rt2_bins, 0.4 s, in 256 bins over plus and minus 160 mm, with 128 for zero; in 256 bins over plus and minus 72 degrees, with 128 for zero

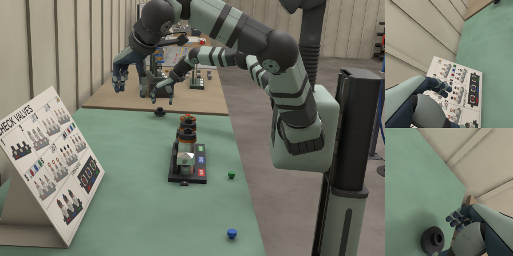R 577 -555 69, 0 0 -100, 100 -1 0, 61, tips 13 3 104, 18 76 106, 4 76 105, -11 77 102. L 504 347 315, -1 0 -100, -82 57 1, 66, tips 13 0 105, 20 -79 106, 5 -78 106, -8 -34 55. Base. Camera 257 1372 547, 9 -95 -29, -99 -11 5

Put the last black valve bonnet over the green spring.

0 130 127 124 128 128 128 62 128 128 128 128 128 128 128 128 128 128 128 128 128 128 128 128 128 128 46 128 128 128 128 128 128 128 128 128 128 128 128 128 128 128
